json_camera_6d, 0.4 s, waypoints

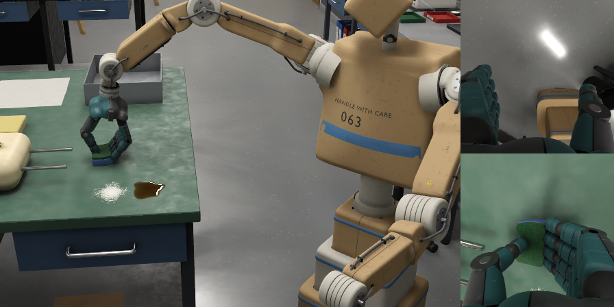R -396 -21 1894, -15 89 43, 95 1 31, 32, tips 0 -33 181, 43 24 183, 14 24 183, -14 24 183, -43 24 183. L 222 514 1284, 0 90 44, -78 -27 57, 156, tips 0 97 180, 43 -93 183, 14 -93 183, -14 -93 183, -43 -93 183. Camera 1731, 0 -90 -44
{"right": {"position": [-0.396, -0.021, 1.894], "rotation": [-0.276, -0.455, 0.846, 0.949, 0.008, 0.314], "gripper": 0.032, "thumb": [0.000, -0.033, 0.181], "index": [0.043, 0.024, 0.183], "middle": [0.014, 0.024, 0.183], "ring": [-0.014, 0.024, 0.183], "little": [-0.043, 0.024, 0.183]}, "left": {"position": [0.222, 0.514, 1.284], "rotation": [-0.629, 0.342, -0.698, -0.777, -0.274, 0.567], "gripper": 0.156, "thumb": [0.000, 0.097, 0.180], "index": [0.043, -0.093, 0.183], "middle": [0.014, -0.093, 0.183], "ring": [-0.014, -0.093, 0.183], "little": [-0.043, -0.093, 0.183]}}

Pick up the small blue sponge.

{"right": {"position": [-0.388, -0.053, 1.877], "rotation": [-0.320, -0.449, 0.834, 0.936, -0.011, 0.353], "gripper": 0.018, "thumb": [0.000, -0.031, 0.180], "index": [0.043, 0.023, 0.183], "middle": [0.014, 0.023, 0.183], "ring": [-0.014, 0.023, 0.183], "little": [-0.043, 0.023, 0.183]}, "left": {"position": [0.221, 0.514, 1.284], "rotation": [-0.629, 0.342, -0.698, -0.777, -0.273, 0.567], "gripper": 0.156, "thumb": [0.000, 0.097, 0.180], "index": [0.043, -0.093, 0.183], "middle": [0.014, -0.093, 0.183], "ring": [-0.014, -0.093, 0.183], "little": [-0.043, -0.093, 0.183]}}
